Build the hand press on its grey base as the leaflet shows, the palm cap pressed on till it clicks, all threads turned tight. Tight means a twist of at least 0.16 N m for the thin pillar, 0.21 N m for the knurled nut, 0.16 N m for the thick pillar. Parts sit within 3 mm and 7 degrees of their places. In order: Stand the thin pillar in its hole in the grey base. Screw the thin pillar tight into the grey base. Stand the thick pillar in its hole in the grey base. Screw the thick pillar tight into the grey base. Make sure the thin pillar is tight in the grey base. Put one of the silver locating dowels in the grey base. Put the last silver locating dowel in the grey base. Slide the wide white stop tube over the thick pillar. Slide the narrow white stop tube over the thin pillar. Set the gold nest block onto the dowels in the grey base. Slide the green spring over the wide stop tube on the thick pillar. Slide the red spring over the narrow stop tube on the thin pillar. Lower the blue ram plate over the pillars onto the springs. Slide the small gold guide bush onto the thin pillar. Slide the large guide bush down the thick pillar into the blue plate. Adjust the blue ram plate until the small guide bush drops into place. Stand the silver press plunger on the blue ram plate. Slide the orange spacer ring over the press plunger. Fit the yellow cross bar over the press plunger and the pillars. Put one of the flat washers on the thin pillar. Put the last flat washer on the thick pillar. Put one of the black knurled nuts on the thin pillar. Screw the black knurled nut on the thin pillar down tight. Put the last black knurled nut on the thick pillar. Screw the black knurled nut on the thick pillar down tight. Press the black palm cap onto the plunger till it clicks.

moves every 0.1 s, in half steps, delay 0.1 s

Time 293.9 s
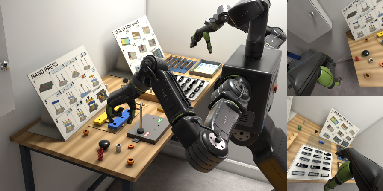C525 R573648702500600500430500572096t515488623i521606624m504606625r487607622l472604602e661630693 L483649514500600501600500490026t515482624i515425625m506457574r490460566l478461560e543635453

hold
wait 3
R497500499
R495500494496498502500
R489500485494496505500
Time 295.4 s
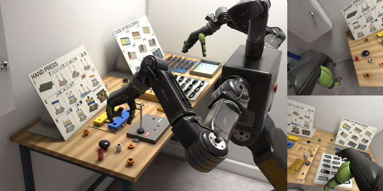C525 R560647680481591464420508560096t515488623i521606624m504606625r487607622l472604602e660630694 L483649514500600501600500490026t515482624i515425625m506457574r490460566l478461560e543635453

R462458412441492526500
R464446411434494525500
R469432415428496525500
R471418425421500524500
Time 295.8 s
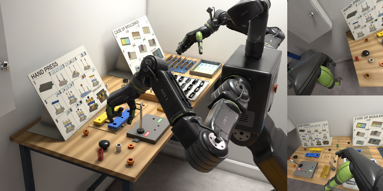C525 R552636659470562427415518550096t515488623i521606624m504606625r487607622l472604602e659630695 L483649514500600501600500490026t515482624i515425625m506457574r490460566l478461560e543635453

R474408441413504522500
R475400461407506518500
R475396485404510512500
R476398509400516508500
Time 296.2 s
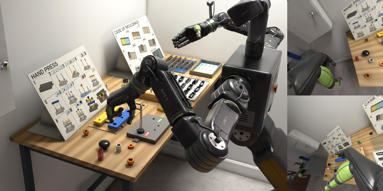C525 R546614647462502407413534536096t515488623i521606624m504606625r487607622l472604602e658630695 L483649514500600501600500490026t515482624i515425625m506457574r490460566l478461560e543635453

R475408536396520505500
R472424562394522500500
R470444585393526493500
R472466600394528491500
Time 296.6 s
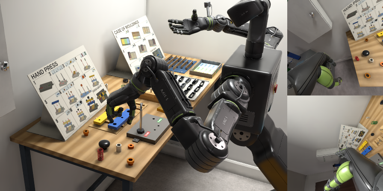C525 R540593657450439438417553515096t515488623i521606624m504606625r487607622l472604602e657630696 L483649514500600501600500490026t515482624i515425625m506457574r490460566l478461560e543635453

R480490607395530488500
R489508607396530487500
R497524606399530484500e501502502
R504536598399528484500e499504503
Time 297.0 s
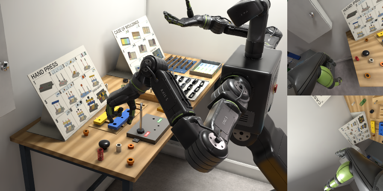C525 R536592683437423508423562487096t515488623i521606624m504606625r487607622l472604602e657630696 L483649514500600501600500490026t515482624i515425625m506457574r490460566l478461560e543635453

R508548587396526485500e495502504
R509560575392524487500e491500504
R509568560389524491500
R512570543389524491500
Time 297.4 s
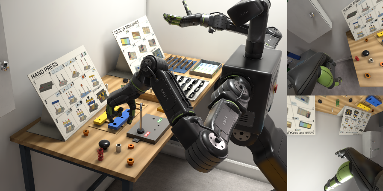C525 R538605703437461567424548456096t515488623i521606624m504606625r487607622l472604602e655630696 L483649514500600501600500490026t515482624i515425625m506457574r490460566l478461560e543635453

R513570523389524491500
R515568504393526489500
R518562487397528489500
R518554474404528488500
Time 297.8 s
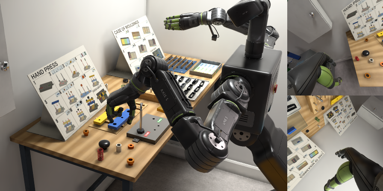C525 R541622707452530582417513446096t515488623i521606624m504606625r487607622l472604602e651630698 L483649514500600501600500490026t515482624i515425625m506457574r490460566l478461560e543635453

R519542465412528487500
R518530458421526487500
R519522456429524485500
R517514456438522485500
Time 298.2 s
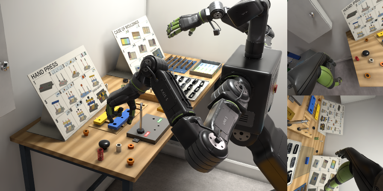C525 R546633698472579555407492463096t515488623i521606624m504606625r487607622l472604602e646628700 L483649514500600501600500490026t515482624i515425625m506457574r490460566l478461560e543635453

R515506457446522484500
R516502459453520485500
R516498464457516485500
R514496469464514486500
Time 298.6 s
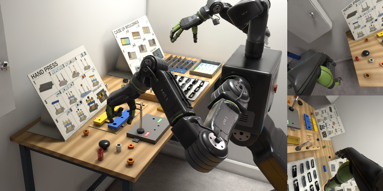C525 R551635688488597523402493481096t515488623i521606624m504606625r487607622l472604602e642627701 L483649514500600501600500490026t515482624i515425625m506457574r490460566l478461560e543635453

R512496474472512487500
R509496478478510491500
R508496485483508493500
R506496490488504494500
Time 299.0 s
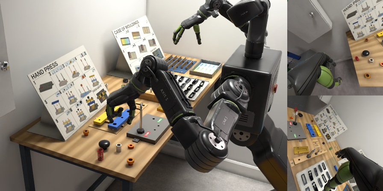C525 R554634681498600504400498490096t515488623i521606624m504606625r487607622l472604602e640627702 L483649514500600501600500490026t515482624i515425625m506457574r490460566l478461560e543635453

R504498494494502496500
hold
hold
hold
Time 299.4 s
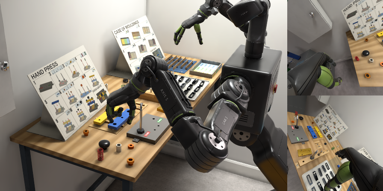C525 R554634680500600500400500492096t515488623i521606624m504606625r487607622l472604602e639627702 L483649514500600501600500490026t515482624i515425625m506457574r490460566l478461560e543635453

hold
hold
R499500503
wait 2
R499500498500498500500t500501500i500499500m500499500r500499500l500499500
R490508487500492500500t500512501i500488501m500488500r500488500l500491505
R479516475500484500500t500511501i500487501l500492504e486494502
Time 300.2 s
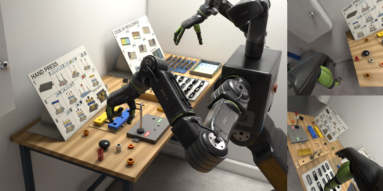C525 R553635679500600500401500489096t515491624i521602625m504603625r488603622l472602603e639627702 L483649514500600501600500490026t515482624i515425625m506457574r490460566l478461560e543635453

R471520467500476500500t500515501i500487501m500488500r500489500
R467520463500474500500t500513500i500488500m500488500r500488500l501490504
R464524457500472500500t500513500i500489500m500488500r500488500l500487502
R462528454500468500500t500512500i500490500m500488500r500488500l500487501
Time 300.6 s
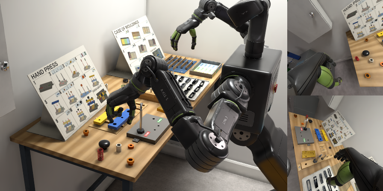C525 R547640671500600500404500471061t515509624i521584626m504586625r488587622l473588610e632626704 L483649514500600501600500490026t515482624i515425625m506457574r490460566l478461560e543635453

R462532454498466501500t500511500i500489500m500488500r500488500l500490500
R464538457498466501500t500510500i500488500m500488500r500488500l500490499
R469542462500470500500t500509500i500493500m500489500r500489500l500496500
R474548468500476500500t500502500i500494500m500495500r500495500l500496500
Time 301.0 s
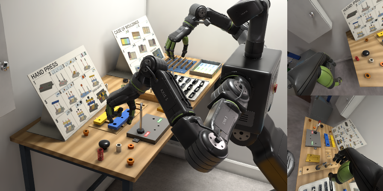C525 R539648662500600500414500449035t515521624i521571626m504572625r488572622l473574609e622628705 L483649514500600501600500490026t515482624i515425625m506457574r490460566l478461560e543635453

R481556478498486501500t500503500m500497500r500497500l500497500
R490560487i500497499
R497554495501500502500t501514497i500492498m500495499e507512501
R501544497t500505499i500497499m500498499e511506499
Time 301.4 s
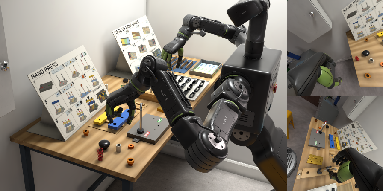C525 R536660658500600500418500443026t515526624i521567625m504568625r488569622l473571609e621632705 L483649514500600501600500490026t515482624i515425625m506457574r490460566l478461560e543635453

R500536500t500499500i500502501m499500500
R500528500m500502500
R501516502
R501508502
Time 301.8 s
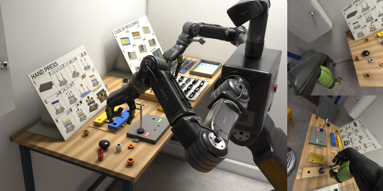C525 R536667658500600500418500443028t515526624i521568626m504568625r488569622l473571609e622633705 L483649514500600501600500490026t515482624i515425625m506457574r490460566l478461560e543635453

hold
hold
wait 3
R502508499
R503516496
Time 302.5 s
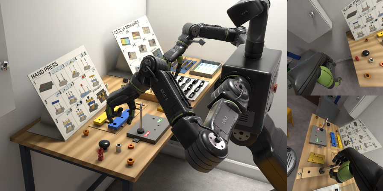C525 R536668658500600500417500444028t515525624i521568626m504568625r488569622l473571609e622633705 L483649514500600501600500490026t515482624i515425625m506457574r490460566l478461560e543635453

R505522496
R504526498
R502524499
R501518502
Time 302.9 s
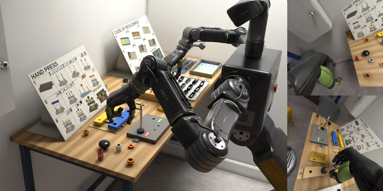C525 R536673657500600500417500444028t515525624i521568626m504568625r488569622l473571609e623635705 L483649514500600501600500490026t515482624i515425625m506457574r490460566l478461560e543635453

R501510502
hold
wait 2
Rt500505500i500494499m500496500r500495500l500495500
hold
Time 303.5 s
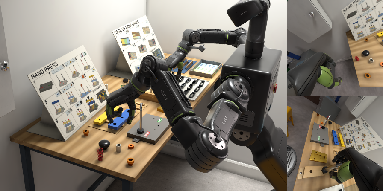C525 R536674657500600500417500444028t515525624i521568626m504568625r488569622l473571609e623635704 L483649514500600501600500490026t515482624i515425625m506457574r490460566l478461560e543635453

Ri500494500m500496501r500495500l500495500
Rt500504500i500496500m500496500r500494500l500495500
Ri500496500m500495500r500495500l500495500
Rt500503500i500495500m500495500r500494500l500495500
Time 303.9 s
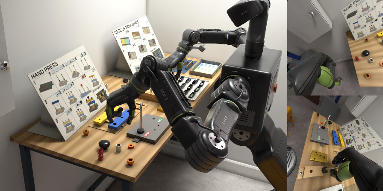C525 R536674657500600500417500444016t515531624i521561625m504563625r488562622l472564609e623635704 L483649514500600501600500490026t515482624i515425625m506457574r490460566l478461560e543635453

Rt500503500i500496500m500495500r500494500l500495500
Rt500504500i500495500m500495500r500494500l500495500
Ri500494500m500495500r500494500l500495500
Rt500499500i500499500m500495500r500495500l500495500
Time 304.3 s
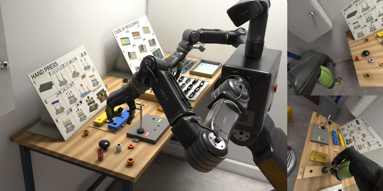C525 R536674657500600500417500444008t515534624i521557626m504557625r488555622l472558609e623635704 L483649514500600501600500490026t515482624i515425625m506457574r490460566l478461560e543635453

Rt500503499i500498499m500500499r500497500
Rt500509497i500497498m500500499
Rt501512497i500495498m500500499
Rt501508498i499496498m500498499
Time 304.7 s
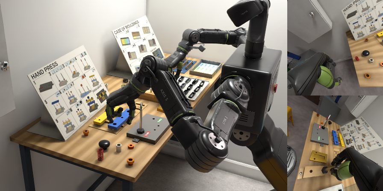C525 R536674657500600500417500444007t515535624i521556626m504557625r488551622l472554609e623635704 L483649514500600501600500490026t515482624i515425625m506457574r490460566l478461560e543635453

Ri499495498l500499500
Ri499494498m500496498
hold
Rt500507498
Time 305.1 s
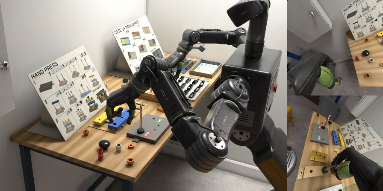C525 R536674657500600500417500443006t515535624i521556625m504557625r488551622l472553609e623635704 L483649514500600501600500490026t515482624i515425625m506457574r490460566l478461560e543635453

hold
R500492500t500508498m501497499
R500482500
R498468496500498500500t501509497i500494498
R496456491500494500500
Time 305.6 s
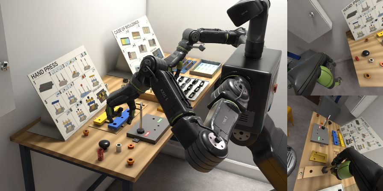C525 R536672657500600500418500443006t515535624i521556626m504557625r488551622l472553609e623635705 L483649514500600501600500490026t515482624i515425625m506457574r490460566l478461560e543635453

R488458475499476498500t501510497i499493498m500496498
R474474450499448498500
R463490431500428500500e396502490
R459498422500422500500
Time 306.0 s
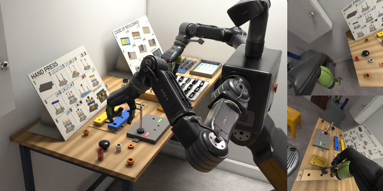C525 R533666650501600499435500424006t515536624i521556626m504557625r488551622l472553609e608634704 L483649514500600500600500490026t515482624i515425625m506457574r490460566l478461560e543635453

R459500422500422500500
R460500421500422500500
R460500421500422500500
R460498421498422501500e380502429
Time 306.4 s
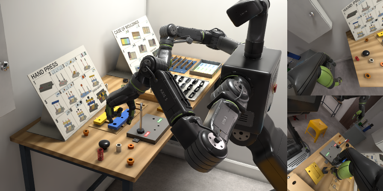C525 R523666633501600500488500401006t515536624i521556626m504557625r488551622l472553609e581637694 L483649514500600500600500490026t515482624i515425625m506457574r490460566l478461560e543635453

R461500423499422503500e385492417
R462500425501422502500
R470516437500434500500
R482536458500458500500
